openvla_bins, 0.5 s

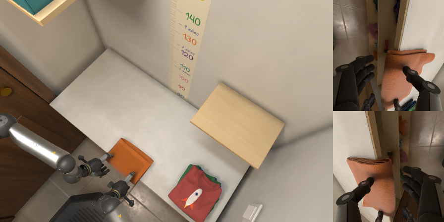R -199 358 1106, 22 -13 97, -56 79 24, 65, tips 0 -43 145, 23 41 147, 0 40 146, -23 40 146. L -313 274 1136, 39 0 92, 52 -83 -22, 64, tips 0 42 145, 23 -41 146, 0 -40 146, -23 -40 146. Base. Camera 1176, 1 -35 -94

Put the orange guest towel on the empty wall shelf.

131 126 136 160 152 121 142 128 126 128 128 130 128 128 130 128 128 130 128 131 126 136 160 152 116 144 128 130 128 128 127 128 128 127 128 128 126 128 128 128 128
